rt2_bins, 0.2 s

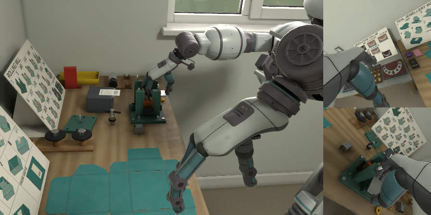R 304 -686 103, -13 -23 -96, 97 -23 -7, 48, tips 21 22 153, 34 89 154, 9 91 154. L 564 209 372, 0 0 -100, -100 0 0, 119, tips 21 14 152, 30 -130 154, 6 -130 154. Base. Camera 832 593 758, -35 -81 -47, -93 37 5

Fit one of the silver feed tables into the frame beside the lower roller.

0 128 128 123 128 128 128 184 128 128 128 128 128 128 128 128 128 128 128 128 128 128 128 0 128 128 128 128 128 128 128 128 128 128 128 128
